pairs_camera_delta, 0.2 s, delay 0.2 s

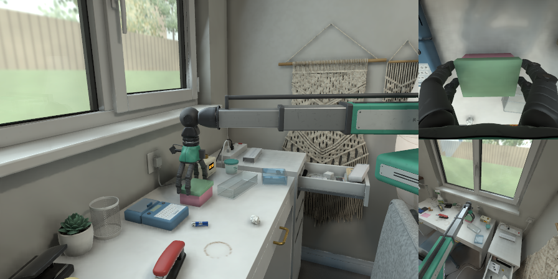R -61 164 1032, 2 98 22, 42 -21 88, 114, tips 18 -66 147, 18 65 147, -18 64 147, -18 -65 147. Camera 446, -3 -97 -22

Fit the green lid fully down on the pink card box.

position x=+0 y=+7 z=+2 grip=-4 thumb thumb_x=+0 thumb_y=+1 thumb_z=+0 index index_x=+0 index_y=-3 index_z=+1 middle middle_x=+0 middle_y=-3 middle_z=+1 ring ring_x=+0 ring_y=+4 ring_z=+1
